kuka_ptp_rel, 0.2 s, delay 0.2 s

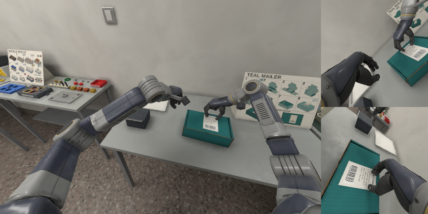R joints 48 69 -46 64 78 -91 -48, 580 -318 94, 0 0 -100, 60 80 0, 36, tips 15 21 124, 24 72 126, 6 72 125, -10 40 66, -22 39 60. L joints 9 80 -62 87 45 -71 35, 564 -100 198, 25 -18 -95, -78 54 -31, 14, tips 15 -32 124, 24 -61 126, 7 -61 125, -10 -40 66, -21 -39 60. Torso joints 416. Base. Head -2 38. Camera 120 -5 539, 78 -3 -63, -4 -100 0

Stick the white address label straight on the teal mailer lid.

R: PTP_REL {A1 3.67, A2 -2.12, A3 -1.31, A4 8.46, A5 1.00, A6 -1.22, A7 4.40}
R: GRIP(36.2)
L: PTP_REL {A1 -0.06, A2 0.09, A3 0.04, A4 -0.08, A5 0.06, A6 -0.04, A7 -0.02}
L: GRIP(13.8)
